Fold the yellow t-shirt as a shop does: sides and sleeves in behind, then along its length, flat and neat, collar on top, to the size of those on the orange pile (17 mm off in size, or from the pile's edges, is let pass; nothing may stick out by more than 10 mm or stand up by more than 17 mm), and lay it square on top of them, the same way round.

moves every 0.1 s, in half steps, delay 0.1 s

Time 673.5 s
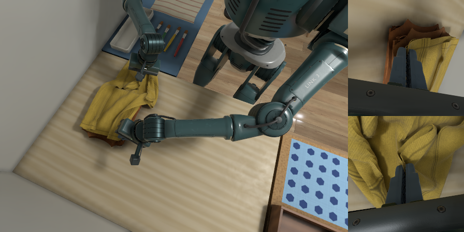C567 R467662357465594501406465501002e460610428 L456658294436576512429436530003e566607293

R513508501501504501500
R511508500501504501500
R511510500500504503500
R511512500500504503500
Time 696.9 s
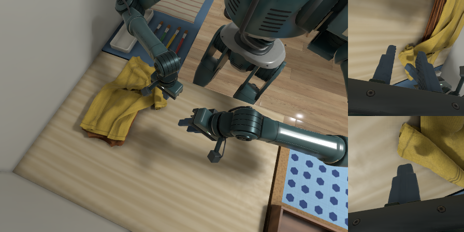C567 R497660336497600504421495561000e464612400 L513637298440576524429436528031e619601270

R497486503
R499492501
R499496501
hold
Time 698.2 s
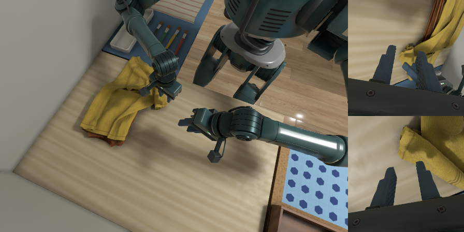C567 R496660335498600502421497561031e464612400 L513637298440577524429436528031e619601270

R499520496
R500520497
R500520497
R501518499499500499500
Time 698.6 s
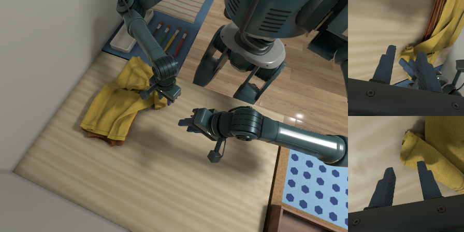C567 R496664334498600501421498561033e464614401 L513637298440577524429436528031e619601270

R501514499
R499510499
R499508499
hold
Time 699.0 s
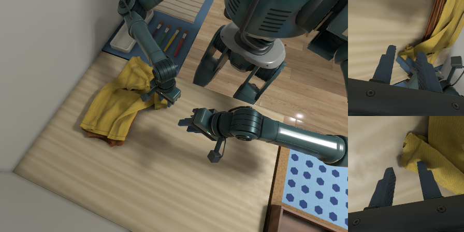C567 R496668333499600501421498561033e465615401 L513637298440577524429436528031e619601270

hold
hold
R500502500
R500506500
R500510500
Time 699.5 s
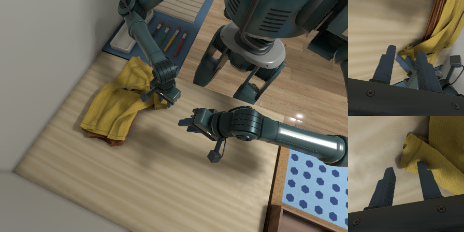C567 R496669333499600501421498561033e465615401 L513637298440577524429436528031e619601270

R501512501
R501512501
R500510500
R501508499
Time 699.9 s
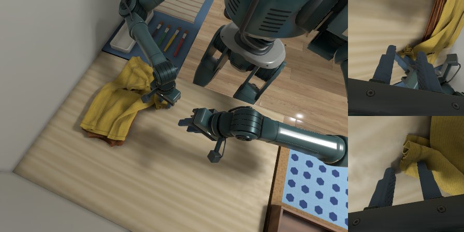C567 R496671333499600501421498561033e465616401 L513637298440577524429436528031e619601270

hold
R500502500
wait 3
R500504500
hold
R500504500
R500504500500500500495
hold
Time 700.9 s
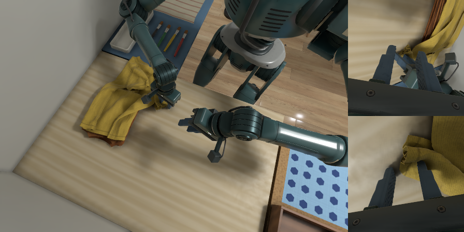C567 R496672333498600501421498561033e466617401 L513637298440576524429436528031e619601270

hold
hold
R501506499501500499495
hold
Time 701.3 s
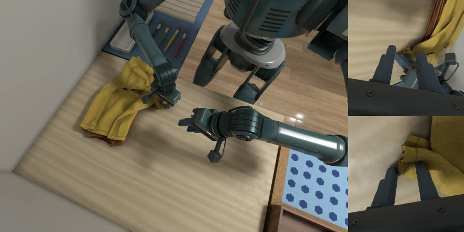C567 R496672333498600501421498561029e466617401 L513637298440576524429436528031e619601270

R501504499
hold
R500504500499500499495
hold
